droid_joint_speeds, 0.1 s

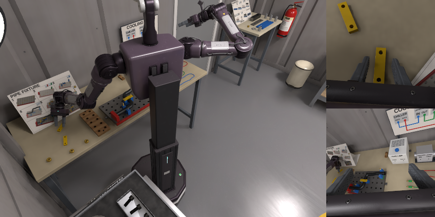R joints 87 125 -60 123 -50 50 -78, 375 -379 567, 62 61 -50, 51 -79 -33, 110. L joints 15 29 4 47 25 -91 -76, 350 599 28, -48 31 -82, 54 84 0, 44. Torso joints 934. Base. Camera -818 340 1126, 64 -31 -70, -42 -91 0

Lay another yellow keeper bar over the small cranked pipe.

[0.00, -0.01, 0.00, 0.00, 0.00, -0.01, 0.00, 0.00, 0.14, -0.05, -0.02, -0.28, -0.07, 0.18, 0.07, 0.60, 0.000, 0.000, 0.000, 0.00]
